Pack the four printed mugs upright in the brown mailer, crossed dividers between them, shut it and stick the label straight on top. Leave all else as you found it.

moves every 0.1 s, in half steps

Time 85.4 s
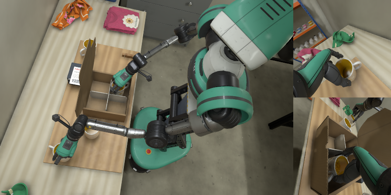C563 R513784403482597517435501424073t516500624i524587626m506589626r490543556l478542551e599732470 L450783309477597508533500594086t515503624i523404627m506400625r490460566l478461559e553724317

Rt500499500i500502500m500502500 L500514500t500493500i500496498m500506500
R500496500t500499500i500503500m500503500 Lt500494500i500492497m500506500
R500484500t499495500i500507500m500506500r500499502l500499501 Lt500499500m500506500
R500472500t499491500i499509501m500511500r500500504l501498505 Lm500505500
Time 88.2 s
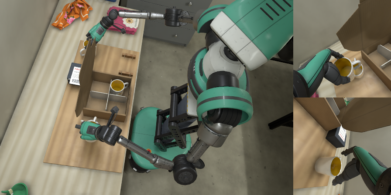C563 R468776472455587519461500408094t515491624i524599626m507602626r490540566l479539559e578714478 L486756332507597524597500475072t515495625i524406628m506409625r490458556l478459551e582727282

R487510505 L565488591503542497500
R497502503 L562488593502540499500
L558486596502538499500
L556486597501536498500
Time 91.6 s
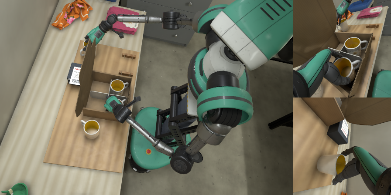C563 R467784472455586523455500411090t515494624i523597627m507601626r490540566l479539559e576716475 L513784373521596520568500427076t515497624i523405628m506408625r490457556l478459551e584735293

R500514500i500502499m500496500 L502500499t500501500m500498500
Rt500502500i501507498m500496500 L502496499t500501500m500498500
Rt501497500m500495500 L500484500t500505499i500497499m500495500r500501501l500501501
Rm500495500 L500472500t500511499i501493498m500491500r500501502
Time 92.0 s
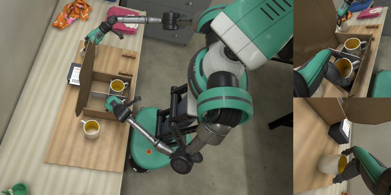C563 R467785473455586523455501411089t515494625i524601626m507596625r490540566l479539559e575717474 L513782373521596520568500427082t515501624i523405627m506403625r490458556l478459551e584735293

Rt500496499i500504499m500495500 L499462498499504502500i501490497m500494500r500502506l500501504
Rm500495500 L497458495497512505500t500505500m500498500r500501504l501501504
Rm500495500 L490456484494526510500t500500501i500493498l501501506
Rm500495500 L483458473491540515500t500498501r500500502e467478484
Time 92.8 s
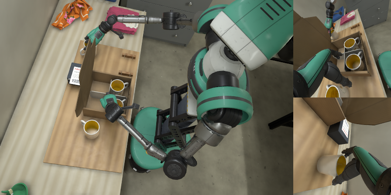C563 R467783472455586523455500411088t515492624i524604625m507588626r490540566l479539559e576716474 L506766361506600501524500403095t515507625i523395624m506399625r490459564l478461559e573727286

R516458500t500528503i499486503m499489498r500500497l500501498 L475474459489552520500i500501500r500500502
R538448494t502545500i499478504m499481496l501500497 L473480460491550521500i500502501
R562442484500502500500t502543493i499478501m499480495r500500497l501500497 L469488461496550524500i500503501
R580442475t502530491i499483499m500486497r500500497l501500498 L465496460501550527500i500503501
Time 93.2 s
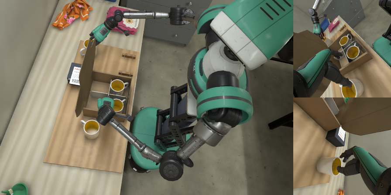C563 R476772470455586524454501411017t517540623i522578628m506567621r490540563l479539556e586715484 L499763353489599498487496401094t515507625i523397625m506399625r490459565l478461559e567721284

R588442467t498493500i501512497m501505503r500500503l500500503 L463508460507550527500i500503500
R586444457t498490503i501519497m501503504e572458556 L458518459511548526500
R578448442499502498500i501510498m500501503 L456528460515546527500
R566454429t500501501i500500499m500497501 L454536460519546526500
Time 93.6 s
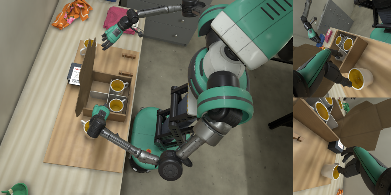C563 R493761460455586525453501412031t515533624i523591625m506568625r490540566l479539559e602707495 L490767345472595514455500411092t515507625i523400625m506399625r490459565l478461559e565719284

R548458415t500503500i500495500m500496500 L457546464519544524500
R529462406t500503500i500495500m500496500 L462550466516540523500
R511470398498502499500t500504500i500495500m500496500 L476546479511530518500
R497476393i500495500m500496500 L487538489505518511500
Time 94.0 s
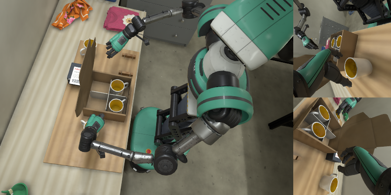C563 R498754440456586524452500412022t515537624i523584625m506564625r490540566l479539559e602709495 L483776340465588533434502425092t515507625i523400625m506399625r490459565l478461559e560720290

R486480392500502500500t500503500i500495500m500496500 L495522495502508506500
R480484393500504500500t500503500i500495500m500496500
R475490395500504500500t500503500i500495500m500496500
R472496400500504500500t500504500i500495500m500495500 L502498499
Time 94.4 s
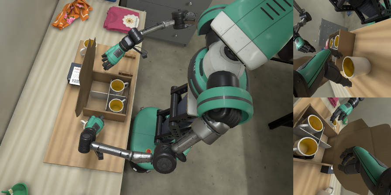C563 R494751417457587526450501414012t515541625i523578625m506558625r490540566l479539559e590719482 L483778340464587534432501427092t515507625i523400625m506399625r490459565l478461559e559720291

R474502418i500495500m500495500
R481506443501502502500i500495500m500495500
R490504471i500495500m500495500
Ri500495500m500496500
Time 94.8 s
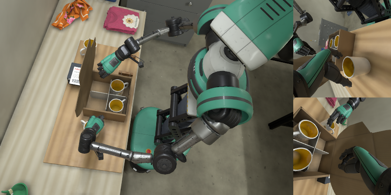C563 R490752407457586527448501414004t515543625i523572625m506553626r490540566l479539559e583724472 L483778340464587534432501427092t515507625i523400625m506399625r490459565l478461559e560720291

R502500499i500495500
Ri500495500
Rt500492500i500490500m500507500 L500500500t500503499i500497500m501497500
Rt500487500i500497500m500513500 Lt500505498i500494499m501494500
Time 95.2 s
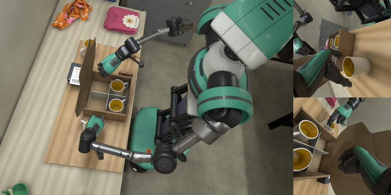C563 R491752407457586527449501414005t515539625i523563626m506555626r490540566l479539559e583724472 L483778340464587534432501427096t515508624i523397625m506398625r490459565l478461559e560720291

Rt500483500i500505500m500517500 Lt500505499i500496499
Rt500482500i500513500m500518500
Rt500482500i500516500m500517500
Rt500482500i500517500m500517500
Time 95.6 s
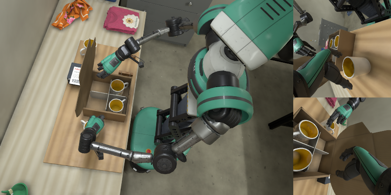C563 R491752407457586527449501414046t515516625i523578626m506578626r490540566l479539559e583724472 L483778340464587534432501427096t515512623i523394624m507394625r490459565l478461559e560720291

Rt500482500i500517500m500517500
Rt500482500i500517500m500517500
Rt500482499i500515500m500517500
Rt500486497i500510499m500514499
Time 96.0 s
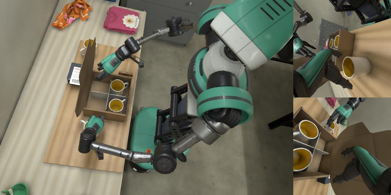C563 R491752407457586527449501414093t515493624i524601626m507601626r490540566l479539559e583724472 L483778340464587534432501427096t515512623i523394624m507394625r490459565l478461559e560720291

Rt500492498i500508498
R500498500i500504499
hold
hold
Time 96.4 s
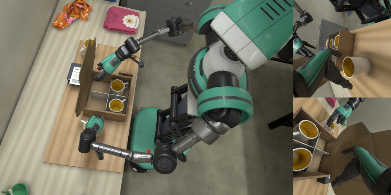C563 R491752407457586527449501414096t515487623i524605624m507606625r490540566l479539559e583724472 L483778340464587534432501427096t515512623i523394624m507394625r490459565l478461559e560720291

L500502500
L500516500
L500530500501500502500
L500534500
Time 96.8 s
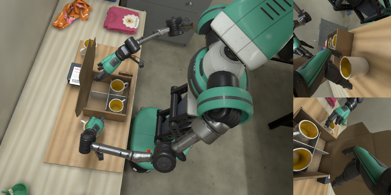C563 R490752407457586527449501414096t515487623i524606624m507606625r490540566l479539559e583724472 L483782340464587534432500427096t515512623i523394624m507393625r490459565l478461559e559721292

L500528500
L500516500
L500506500
hold
hold
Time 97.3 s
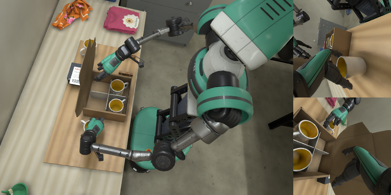C563 R491752407457586527449501414096t515487623i524606624m507606625r490540566l479539559e583724472 L483785340463587534432500427096t515512623i523394624m507393625r490459565l478461559e559721294

hold
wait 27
R504506515 Lt500493501i500506501m500502500
R507514533 L500498500t500490501i500509501m500505500
R507520552500496500500 Li500508501
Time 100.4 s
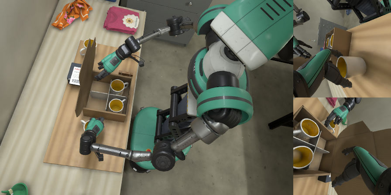C563 R491753410457586527449501414096t515487623i524606624m507606625r490540566l479539559e585723474 L483785340463587534432500427093t515506624i523401625m507396625r490459565l478461559e559721294

R506524564500494500500 Lt500493500i500506500m500505500
R505526573499494498500 Lt500493500i500505500m500505500
R501530574499494498500 Lt500493500i500505500m500505500
R499528575500492500500 Lt500497500i500505500m500505500
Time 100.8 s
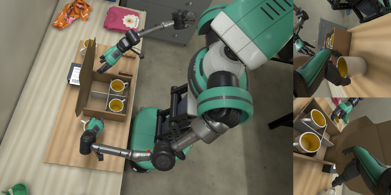C563 R492759425456586524453501412096t515487623i524606624m507606625r490540566l479539559e591719483 L483785340463587534432500427079t515499624i523407625m507402625r490459565l478461559e559721294

R499528577502492499500 Li500501500m500505500
R499528577501492498500 Lm500505500
R501530576499492498500 Lm500505500
R501530576500492500500 Lm500505500
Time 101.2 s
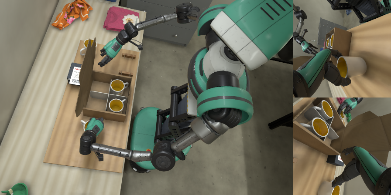C563 R492765441455587522458502409096t515487623i524606624m507606625r490540566l479539559e596713490 L483785340463587534432500427076t516499624i524407625m507408625r490459565l478461559e559721294

R501530576500492500500 Lm500505500
R493526574 Lt500481500i500509500m500507499r500500499l501500499
R479524572499496498500 L502498499t501463496i499518500m499515498r500500497l501500497
R463520565500498500500 L500486500t503449490i499525499m499522496
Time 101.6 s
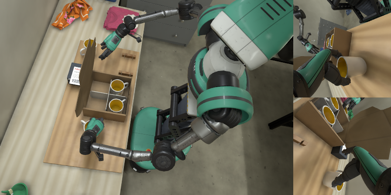C563 R490771457455587520462502408096t515487623i524606624m507606625r490540566l479539559e597710492 L483785340463587534432500427073t515497624i524409625m506410625r490459564l479461558e559721294

R451518558 L502472499500498500500r500500497l501500497
R441514551500504500500 L511454501500492500500t503451488i498526498m500524495r500500497
R434510542501506502500 L524440504500486500500t503451488l501500498
R434508534501504502500 L542420510502478499500i497527498r500500497l500500498
